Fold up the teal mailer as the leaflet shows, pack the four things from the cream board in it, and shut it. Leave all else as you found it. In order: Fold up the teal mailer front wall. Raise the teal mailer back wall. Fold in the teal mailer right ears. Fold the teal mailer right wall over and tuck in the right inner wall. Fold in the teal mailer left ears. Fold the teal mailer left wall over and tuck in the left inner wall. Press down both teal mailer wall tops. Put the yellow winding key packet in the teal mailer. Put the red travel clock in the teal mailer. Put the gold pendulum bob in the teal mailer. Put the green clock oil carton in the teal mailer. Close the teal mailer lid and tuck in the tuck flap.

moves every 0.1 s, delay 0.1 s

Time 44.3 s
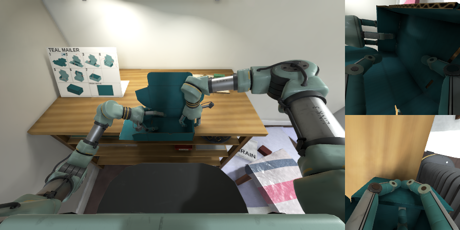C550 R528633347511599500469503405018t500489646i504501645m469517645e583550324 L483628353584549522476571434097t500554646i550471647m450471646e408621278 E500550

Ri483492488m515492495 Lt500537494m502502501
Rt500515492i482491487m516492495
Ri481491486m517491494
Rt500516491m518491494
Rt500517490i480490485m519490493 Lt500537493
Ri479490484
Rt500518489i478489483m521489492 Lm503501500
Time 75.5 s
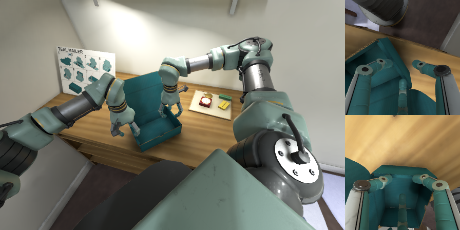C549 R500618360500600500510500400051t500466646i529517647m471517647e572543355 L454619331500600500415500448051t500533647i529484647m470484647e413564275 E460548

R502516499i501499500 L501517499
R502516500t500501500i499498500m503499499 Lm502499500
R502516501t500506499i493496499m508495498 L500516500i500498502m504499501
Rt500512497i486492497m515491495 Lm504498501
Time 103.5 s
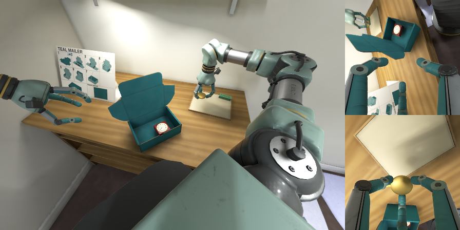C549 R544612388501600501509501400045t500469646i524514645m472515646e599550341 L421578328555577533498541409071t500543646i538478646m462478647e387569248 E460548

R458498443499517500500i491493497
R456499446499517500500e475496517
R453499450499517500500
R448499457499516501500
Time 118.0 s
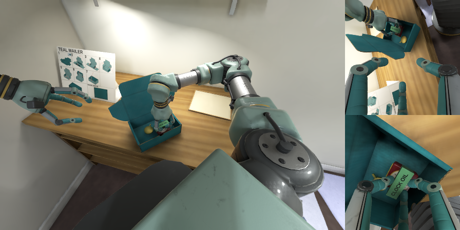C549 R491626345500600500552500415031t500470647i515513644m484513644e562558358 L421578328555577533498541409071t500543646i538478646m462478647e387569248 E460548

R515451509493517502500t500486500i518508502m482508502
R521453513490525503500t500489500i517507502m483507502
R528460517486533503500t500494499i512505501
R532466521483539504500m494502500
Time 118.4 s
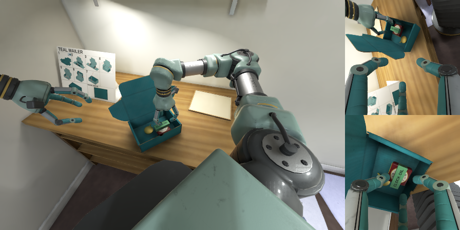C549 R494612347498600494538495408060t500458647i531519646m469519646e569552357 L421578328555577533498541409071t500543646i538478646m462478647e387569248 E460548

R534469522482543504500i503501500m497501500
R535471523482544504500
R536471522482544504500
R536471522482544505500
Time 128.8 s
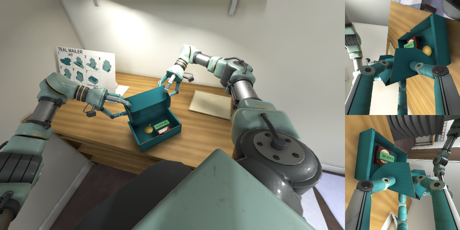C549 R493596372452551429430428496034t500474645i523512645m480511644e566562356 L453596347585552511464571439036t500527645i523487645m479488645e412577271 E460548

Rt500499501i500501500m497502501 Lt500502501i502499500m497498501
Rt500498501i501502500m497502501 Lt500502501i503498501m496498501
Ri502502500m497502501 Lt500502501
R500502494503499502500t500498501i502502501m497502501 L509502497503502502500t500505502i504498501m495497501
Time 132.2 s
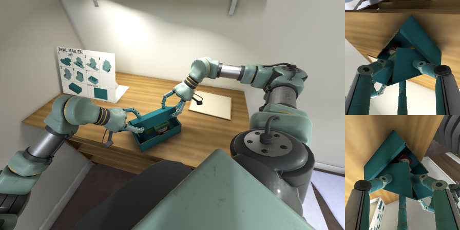C549 R500609355444579475451444433051t500466647i528516647m471516647e599559341 L464609332548578540419557486050t500534647i528484647m472484646e401590256 E460548

R501515488523495500500t500506499 L511514494510504521500
R501515489523496499500 L511514495509504522500t500494499i498500500
R500513490522496499500t500507498 L511513496509504521500
R500510492516497499500i498500500m502500500 L509509497506504516500t500493498i499500499
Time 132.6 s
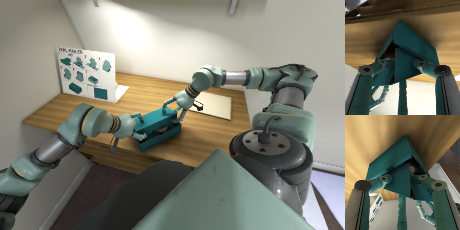C549 R501614352445583494454464419052t500465648i527516647m469516647e604557338 L466614330530583547407537495051t500535647i527485647m469484646e401588258 E460548

R499505494509497500500i499500500 Lt500492498
R499502497504498500500t500509497m505501500 Lt500491498i500499500m504499501
Rt500510497 Li500499500m505498500
Ri500500499m506502500 Lt500490497m506499500
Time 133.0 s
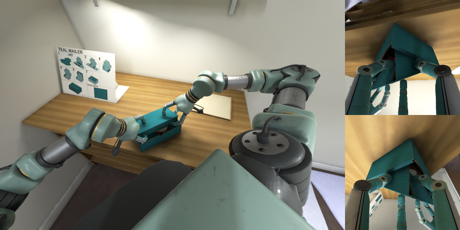C549 R501616351445584502455473415052t500464647i527516647m468515647e605557337 L467615330523584550404528498053t500536647i527484646m468484647e402585260 E460548

Rt500510497m507502500 Li501500500m507499500
R500501496499500497500t500505497i505503500m503505500 L505501499497500501500t500495497i505497500m503496499e500494503
R503502493496503491500i506503500 L507502495490497502500t500496497e501482510
R506502490493506485500t500504497i505503500m502505500 L508502491484493502500i504498500m502495500e504473516
R508502489491509482500t500504498i502502500m502504500 L507502489479491501500t500497498i502499500m502496500e507473518
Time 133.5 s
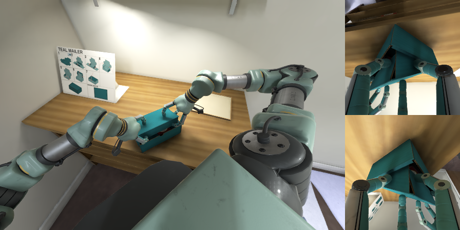C549 R502616350450586502451473417058t500464646i534519647m468519647e604558337 L468616329521586546404527494058t500536646i533481647m468482646e402583261 E460548

R509503490491510480500 L507503488478490501500t500497499
R508504490491510480500t500502500 L506504488477489502500t500499500i498500500
R507505491493511479500t500500501i498500499 L506504489479489504500t500503502
R506506493497512479500t500496502i497499500m502499499 L505505492480488507500t500504502m504501500
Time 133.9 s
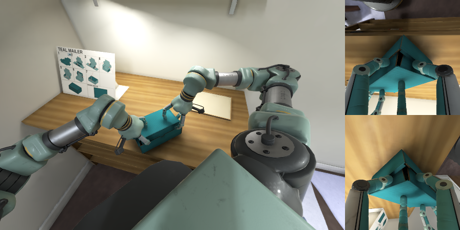C549 R505617347469595497437477426059t500468645i535520647m468522647e597560343 L469617325516595526405522476059t500533645i534480647m467478647e406575267 E460548

R504507494500513479500t500495502i498499500m501498499 L505506494481487509500t500504502m503502500
R504508494502513479500t500496501m501497499 L506508496482486511500m502503500
R503506495502512482500 L505507497485488510500t500501500
R502504497m500497500 Lm501504500
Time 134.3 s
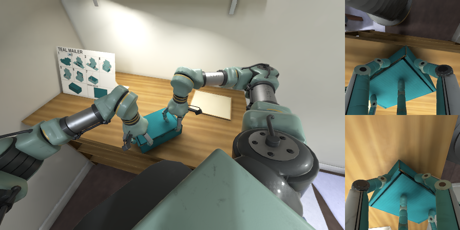C549 R506620345492600499423493436059t500463647i533520646m469521646e585562349 L470619322504600506409507459060t500538647i533481647m468478647e413569275 E460548

Rm499498500
L501501498498499501500m501504500
Rm499500501 Lm500504500
Rm499500501
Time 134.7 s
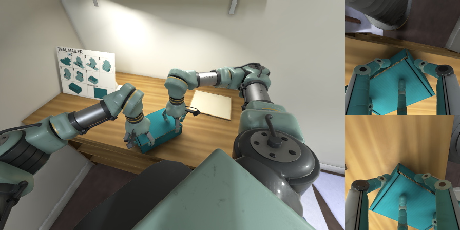C549 R507620344499600500420500440059t500462647i533520646m468519646e579563352 L470620322500600501411500455060t500538647i533481647m468480647e418566278 E460548

R502499500t500496500i503501500m496502501 L501500500t500503500i502499500m498502500
R503488498t500490500i509505500m488506500 L502489498t500510500i508495500m490497500
R505475496m487507500 L501475494t500510500m488496500
R513465497499501501500i506503500m492504500 L496464488501501499500m491495500
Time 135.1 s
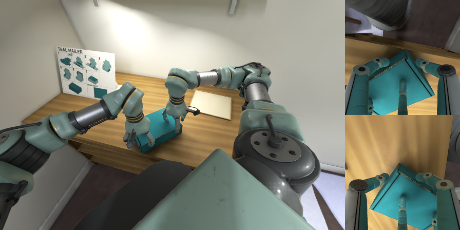C549 R507618344499600500420500440072t500456647i538522647m462522647e579562352 L470618321500600500411500455070t500544647i537478647m463480647e418566278 E460548

R524462500498501503500m499501500 L489461480502501497500m497497500
R539464507496500506500t500499500 L477464470504501494500
R551467512495500508500 L467467462505500492500i501500500
R559470516494500510500 L460469456506500491500
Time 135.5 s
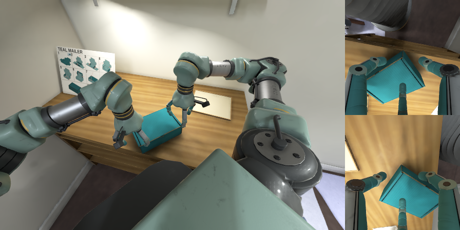C549 R515606345495600498420495441080t500452647i541524646m458524647e587557349 L466606314504600503411505456080t500548647i541476647m458476647e411559274 E460548

R560471517494500510500 L459470456506500490500
R546479513495500508500 L470478467
L484488482
R510497503
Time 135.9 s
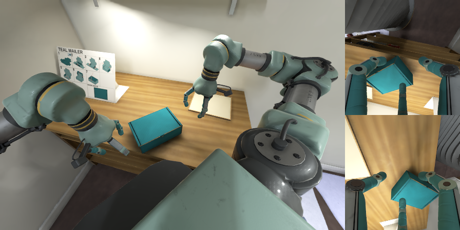C549 R532597350485598491421483441080t500452647i541524646m458524647e608551334 L453597302514598510412517456080t500548647i541476647m458476647e393560259 E460548

hold
hold
L502500499500500500500
hold
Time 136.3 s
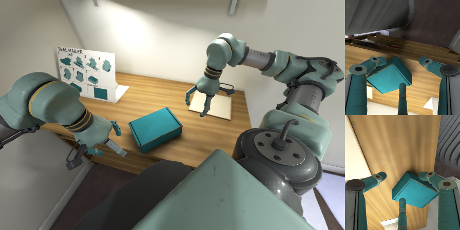C549 R533597350485598490421482442080t500452647i541524646m458524647e610550332 L453597301514599509412517456080t500548647i541476647m458476647e392559257 E460548

hold
hold
hold
R502500501 L502500501
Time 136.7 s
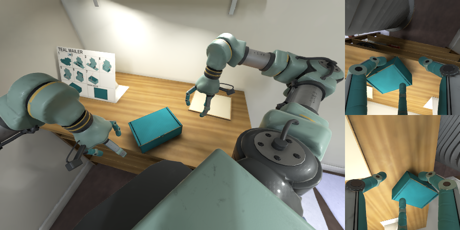C549 R533597350485598491421482441080t500452647i541524646m458524647e610550332 L452597301515598510412517456080t500548647i541476647m458476647e391560257 E460548

hold
hold
hold
R502501500
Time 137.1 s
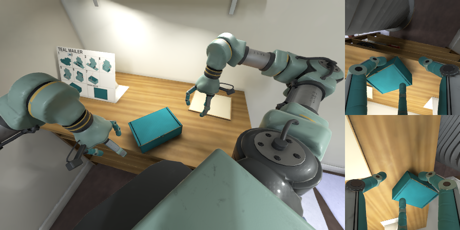C549 R533597350485598491421482441080t500452647i541524646m458524647e610550332 L452597301515598510412517456080t500548647i541476647m458476647e391560257 E460548

hold
hold
hold
hold
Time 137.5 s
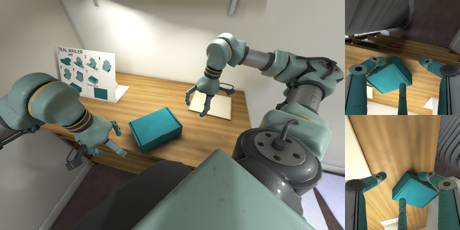C549 R533597350485598491421482441080t500452647i541524646m458524647e610550332 L452597301515598510412517456080t500548647i541476647m458476647e392560257 E460548

hold
hold
hold
hold
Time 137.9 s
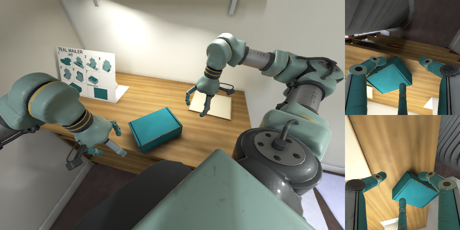C549 R533597350485598491421482441080t500452647i541524646m458524647e610550332 L452597301515598510412517456080t500548647i541476647m458476647e391560257 E460548

done
